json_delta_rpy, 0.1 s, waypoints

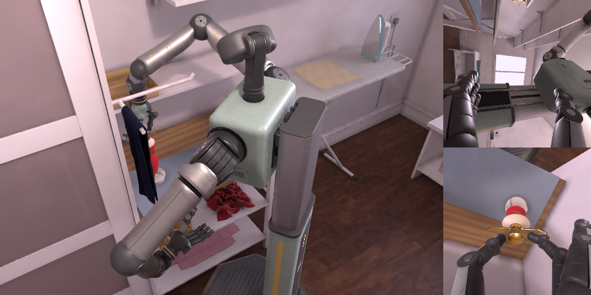R 571 -71 1026, 0 0 -100, 11 99 0, 36, tips 0 -29 145, 23 96 135, 0 26 146, -23 99 132. L 195 140 865, -32 -90 30, 19 26 95, 126, tips 0 76 145, 23 -74 147, 0 -74 147, -23 -74 147. Base. Camera -319 948 2004, 35 -69 -63, -90 -44 -2

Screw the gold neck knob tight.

{"right": {"position": {"x": -0.4, "y": -0.5, "z": -0.3}, "rotation": {"roll": -0.1, "pitch": 0.1, "yaw": 14.6}, "grip": 0.30, "thumb": {"thumb_x": 0.0, "thumb_y": 0.0, "thumb_z": 0.2}, "index": {"index_x": 0.0, "index_y": 5.7, "index_z": -5.0}, "middle": {"middle_x": 0.0, "middle_y": -0.1, "middle_z": -0.1}, "ring": {"ring_x": 0.0, "ring_y": 3.0, "ring_z": -1.8}}, "left": {"position": {"x": 0.2, "y": -0.3, "z": 0.0}, "rotation": {"roll": 0.1, "pitch": -0.2, "yaw": -0.1}, "thumb": {"thumb_x": 0.0, "thumb_y": 0.1, "thumb_z": 0.0}}, "base": {"forward": -0.3, "left": 0.1, "turn_left": 0.0}}
